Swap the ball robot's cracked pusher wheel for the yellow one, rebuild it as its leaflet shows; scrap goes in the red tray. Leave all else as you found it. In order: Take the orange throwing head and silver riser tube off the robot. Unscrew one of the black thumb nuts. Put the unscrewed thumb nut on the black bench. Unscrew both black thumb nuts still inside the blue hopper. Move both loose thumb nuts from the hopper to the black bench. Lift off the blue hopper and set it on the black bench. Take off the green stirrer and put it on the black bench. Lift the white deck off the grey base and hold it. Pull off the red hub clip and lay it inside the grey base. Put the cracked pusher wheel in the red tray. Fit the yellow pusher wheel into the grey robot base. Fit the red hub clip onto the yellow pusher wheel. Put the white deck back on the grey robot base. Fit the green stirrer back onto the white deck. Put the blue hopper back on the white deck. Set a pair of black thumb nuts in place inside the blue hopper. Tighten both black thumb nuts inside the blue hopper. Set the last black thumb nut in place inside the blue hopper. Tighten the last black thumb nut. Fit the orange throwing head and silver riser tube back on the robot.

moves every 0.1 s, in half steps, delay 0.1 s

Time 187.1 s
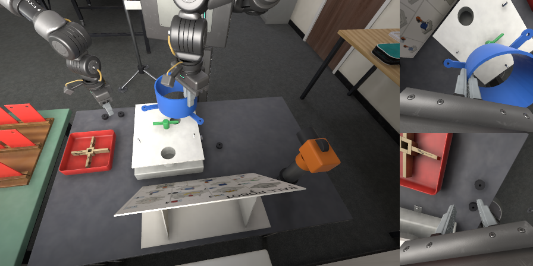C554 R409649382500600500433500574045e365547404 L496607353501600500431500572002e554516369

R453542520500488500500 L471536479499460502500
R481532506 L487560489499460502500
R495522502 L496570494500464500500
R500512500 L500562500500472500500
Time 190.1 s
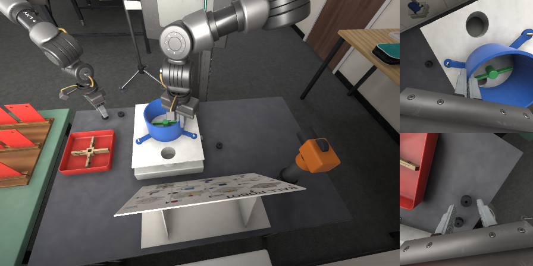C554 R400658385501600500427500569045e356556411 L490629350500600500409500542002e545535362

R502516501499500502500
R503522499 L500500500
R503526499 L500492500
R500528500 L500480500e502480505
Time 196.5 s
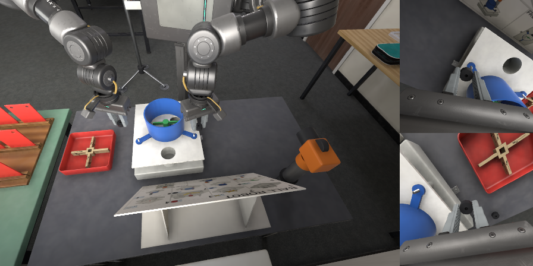C554 R435637354500600500401500515026e392541387 L504628347500600500410500456026e560537361

R579452432498462499500 L494496500499408502500e490490503
R561462447498470499500 L500500500500380500500
R540474465498472499500 L500500500500380500500e497496501
R519488483500444500500 L500500500500418500500
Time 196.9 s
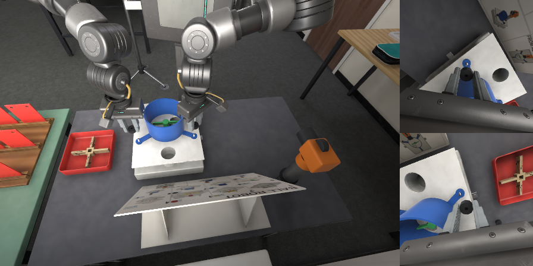C554 R450628341500600500401500490026e410536383 L502626347500600500441500419026e557535361

R506496494500406500500
R500498500500380500500e520466509
R499498502500380500500
R499500502500418500500
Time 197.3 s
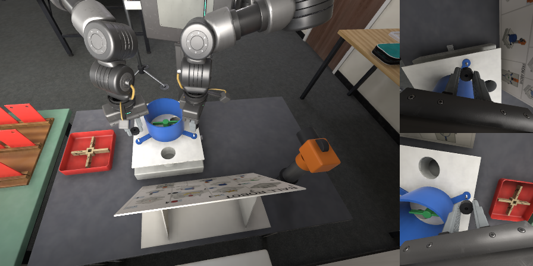C554 R453627339500600500419500442026e416532383 L502626347500600500474500404026e557535361

R500500500 L500498500
hold
hold
hold
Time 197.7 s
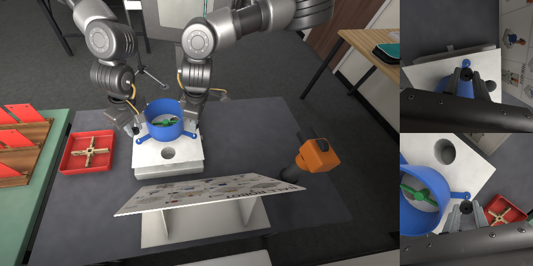C554 R453627339500600500444500417026e418530384 L502626347500600500473500404026e557534361

R499500502500500500500
hold
R500500500
hold
R500502500 L500502500
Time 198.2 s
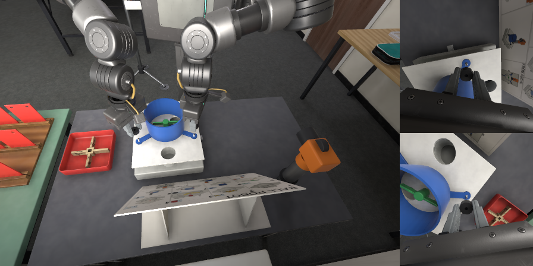C554 R452627339500600500444500417026e417530384 L502626347500600500473500404026e557534361

R500506500 L500506500
R500514500 L500516500
R500524500 L500526500
R500530500 L500532500
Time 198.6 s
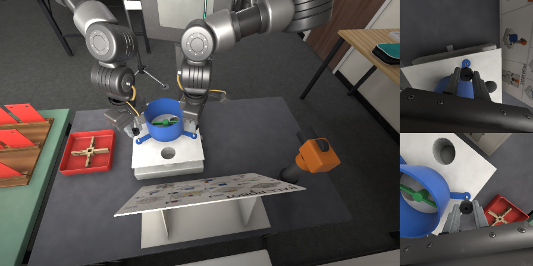C554 R453628339500600500444500417026e418530384 L502628346500600500473500404026e557535361

R501532498 L500534500e493518495
R503530499e494530492 L498530499
R502526501e490530492 L498528499
R499522502e492526493 L500522500
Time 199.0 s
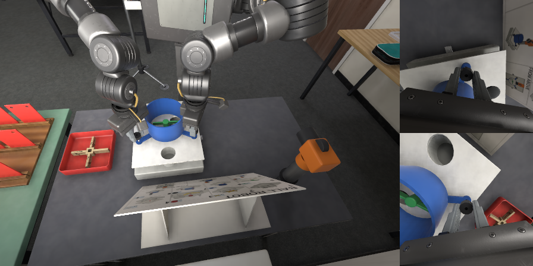C554 R453634339500600500444500417026e418535383 L502634346500600500473500404026e556539360

R497518501 L500520500
R500516500 L500514500
L499510502
R502506501 L500506500
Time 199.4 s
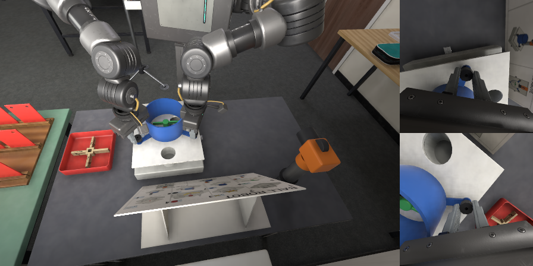C554 R453638339500600500444500417026e417539381 L502638346500600500473500404026e555542359

R500504500
hold
hold
R500504500500542500500 L500506500500542500500
R500504500500586500500 L500506500500586500500
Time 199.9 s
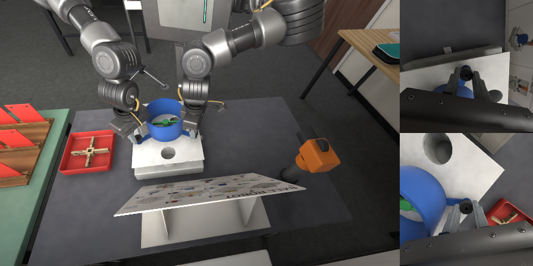C554 R453638339500600500444500417026e417539381 L502638346500600500473500404026e555542359

R500504500500618500500 L500506500500618500500e485480506
R500504500500622500500 L500506500500622500500
R500504500500622500500 L500506500500624500500
R500504500500620500500 L500506500500620500500
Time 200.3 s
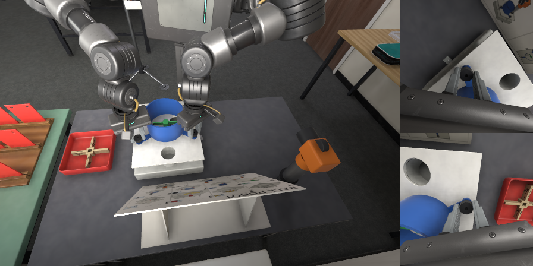C554 R453638339500600500406500466026e414544381 L502638346500600500421500438026e554538360

R500504500500622500500e492524497 L500506500500622500500e483478507
R500504500500622500500e496510499 L500506500500622500500
R500504500500622500500 L500506500500622500500e490492503
R500504500502620501500e503504499 L500506500500622500500
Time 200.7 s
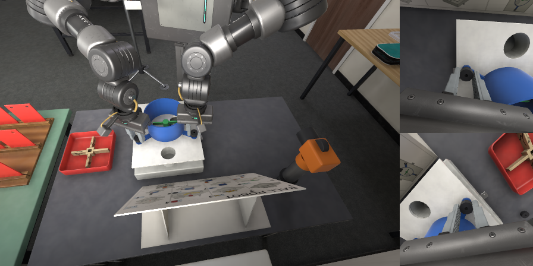C554 R453638339500600500409500542026e412548380 L502638346500600500401500512026e552534362

R500504500502622501500e503500499 L500506500500622500500e501510498
R500504500500622500500e504498499 L500506500500622500500
R500504500500620500500e503498499 L500506500500620500500e501510498
R500504500500620500500 L500506500500622500500e499506497
